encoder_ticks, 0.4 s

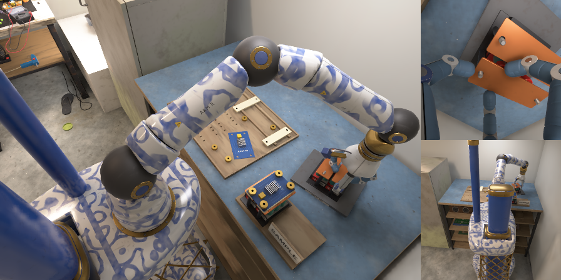R joints -1 59 -54 77 51 72 -72, 550 -258 939, 1 7 -100, 97 23 2, 42, tips 0 -30 134, 26 12 133, -26 12 133. Torso joints 568. Base. Camera 16 -317 1597, 38 48 -79, 79 -61 2
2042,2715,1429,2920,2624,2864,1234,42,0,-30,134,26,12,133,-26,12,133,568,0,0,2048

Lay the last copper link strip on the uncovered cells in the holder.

2054,2718,1437,2910,2628,2877,1232,27,0,-29,133,21,12,131,-21,11,131,568,0,0,2048
